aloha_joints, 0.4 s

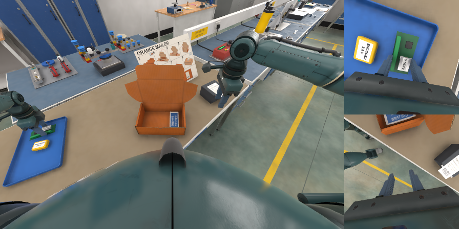R joints 85 46 -83 105 88 -94 -30, 450 -194 1013, 0 0 -100, 100 -2 0, 40. L joints 70 59 -107 32 105 -63 90, 425 674 823, -6 14 -99, 89 46 1, 48. Torso joints 440. Base. Head 0 52. Camera 104 0 1361, 62 0 -79, 0 -100 0
[1.229, 1.030, -1.862, 0.551, 1.826, -1.105, 1.574, 0.43, 1.487, 0.810, -1.445, 1.835, 1.539, -1.647, -0.530, 0.36, 0.440, 0.000, 0.000, 0.000, 0.002, 0.907]

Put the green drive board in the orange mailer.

[1.409, 1.145, -1.941, 0.788, 1.734, -1.160, 1.686, 0.40, 1.486, 0.812, -1.446, 1.837, 1.537, -1.645, -0.530, 0.36, 0.441, 0.000, 0.000, 0.000, 0.002, 0.907]
